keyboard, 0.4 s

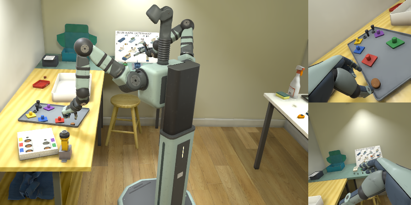R -80 599 2170, -85 42 31, 25 -20 95, 81, tips 13 -10 103, 18 89 104, 3 90 105, -11 90 102. L -418 848 1600, 4 93 37, 100 0 -9, 29, tips 12 -11 105, 12 -68 106, 6 -36 62, -8 -33 56. Base. Camera 911, 3 41 91, 100 -7 0

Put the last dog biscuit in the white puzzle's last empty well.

L> d5 f36 w12 i1 x12 thumb 0 -7 0 index 0 8 0
